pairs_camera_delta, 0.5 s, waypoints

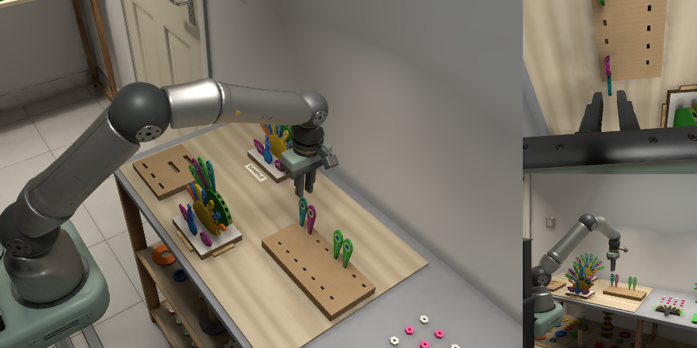R 100 36 1208, 0 76 65, -82 37 -43, 18. Camera 971, 0 -76 -65

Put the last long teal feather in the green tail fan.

position x=+1 y=+34 z=+29
